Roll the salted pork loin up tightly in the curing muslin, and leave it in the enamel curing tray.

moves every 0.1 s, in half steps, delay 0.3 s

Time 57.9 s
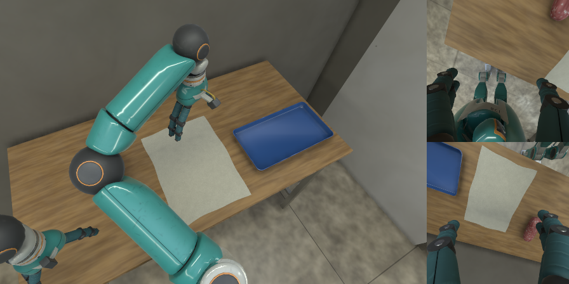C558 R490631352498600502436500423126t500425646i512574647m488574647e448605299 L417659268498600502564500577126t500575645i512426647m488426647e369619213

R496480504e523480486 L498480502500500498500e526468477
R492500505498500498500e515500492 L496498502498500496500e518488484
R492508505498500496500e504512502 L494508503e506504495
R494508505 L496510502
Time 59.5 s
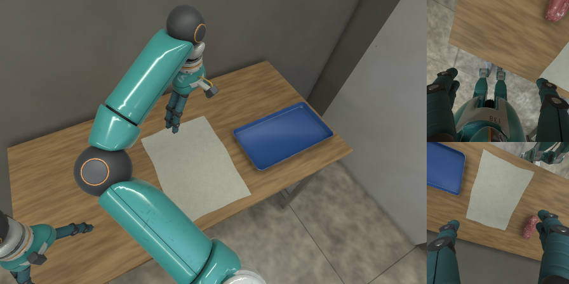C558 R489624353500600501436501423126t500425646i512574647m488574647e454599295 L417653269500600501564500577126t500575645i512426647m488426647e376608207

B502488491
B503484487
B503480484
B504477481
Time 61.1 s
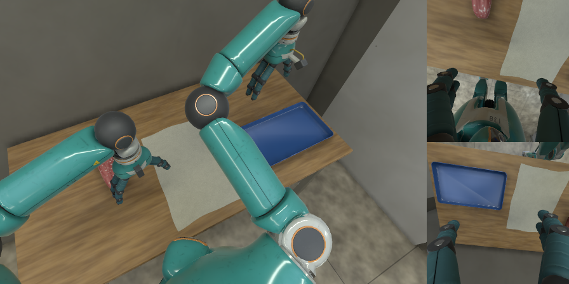C558 R549624381500600501420501440126t500425646i512574647m488574647e499599332 L459653316500600500580500560126t500575645i512426647m488426647e404608263

B505465473
B505468474
B505471476
B505473478
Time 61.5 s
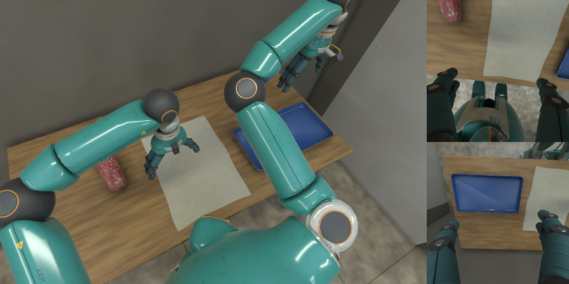C558 R574624388500600501415501448126t500425646i512574647m488574647e520598343 L479652331500600500585500552126t500575645i512426647m488426647e418608283

B504476481
B503480484
B503484487
B502487490
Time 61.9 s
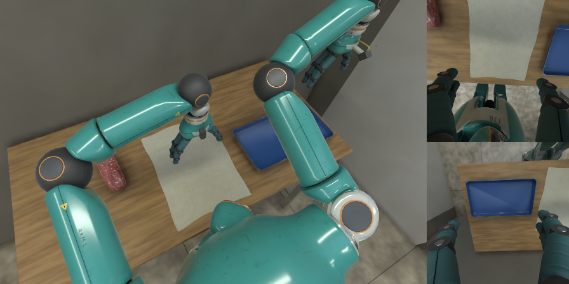C558 R591624392500600501412501453126t500425646i512574647m488574647e537598351 L493652341500600500588500547126t500575645i512426647m488426647e432608299

B501491493
B501495496
hold
hold
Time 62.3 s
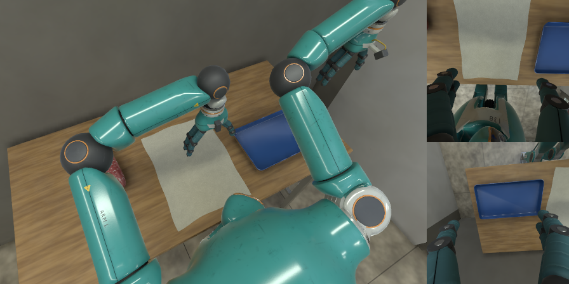C558 R604624394500600501410501457126t500425646i512574647m488574647e547598355 L503652347500600500590500543126t500575645i512426647m488426647e440608307

hold
hold
hold
E502501
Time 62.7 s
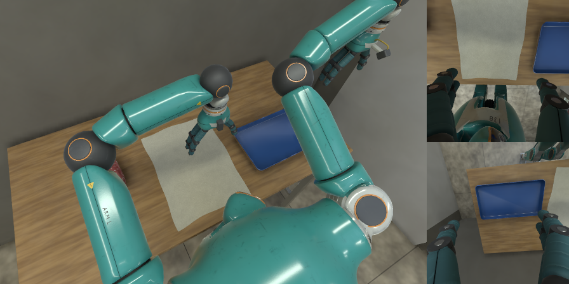C558 R605624394500600501410501457126t500425646i512574647m488574647e549598356 L504652347500600501590500543126t500575645i512426647m488426647e441608309

E519510
E549524
E582541
E603552
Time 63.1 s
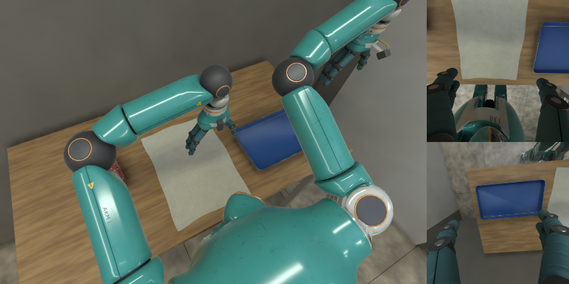C558 R605624394500600501410501457126t500425646i512574647m488574647e549598356 L504652347500600501590500543126t500575645i512426647m488426647e441608309

E606553
E588544
E555528
hold
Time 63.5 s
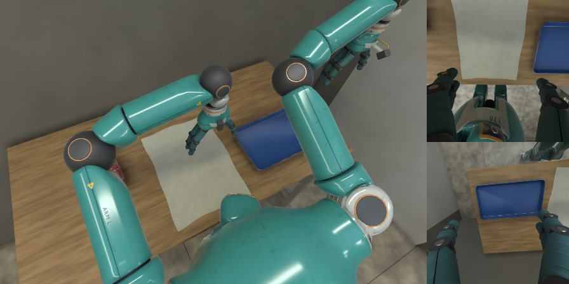C558 R605624394500600501410501457126t500425646i512574647m488574647e549598356 L504652347500600501590500543126t500575645i512426647m488426647e441608309

hold
hold
hold
hold
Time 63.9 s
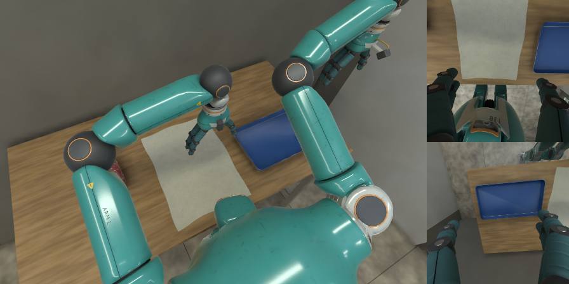C558 R605624394500600501410501457126t500425646i512574647m488574647e549598356 L504652347500600501590500543126t500575645i512426647m488426647e441608309

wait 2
R502500499
R507502498499502498500
R514506495496502493500
R520508493494504490500
R525510490493504486500
R532510487490506483500e504530515
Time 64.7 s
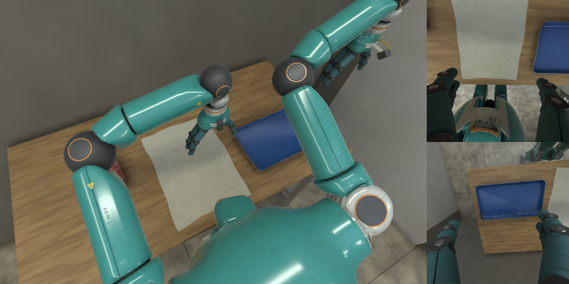C558 R605624393501600501410501457126t500425646i512574647m488574647e549599356 L504652347500600501590500543126t500575645i512426647m488426647e441608309

R537510484488506481500e506538518
R542510479485508478500e508542518
R545508474484508473500e508544516
R548506470480508471500e508552518
